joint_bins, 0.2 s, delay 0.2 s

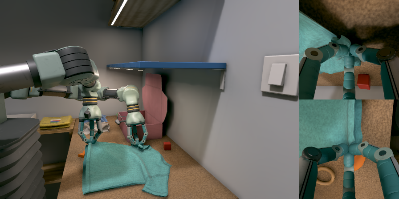R joints 104 -16 -106 81 -104 102 93, 398 135 80, 0 -20 -98, -85 52 -11, 1, tips 0 -10 144, 7 3 143, -8 4 143. L joints 77 36 -77 78 -121 93 107, 605 181 30, 10 -28 -96, -5 96 -28, 3, tips 0 9 144, 8 -4 143, -9 -5 144. Torso joints 268. Base. Camera 465 -637 385, 23 96 -17, 97 -23 1

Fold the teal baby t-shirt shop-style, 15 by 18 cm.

125 125 126 125 127 126 129 19 128 128 128 128 128 128 128 128 128 129 130 128 136 122 127 138 16 128 128 128 128 128 128 128 128 128 128 128 128 128
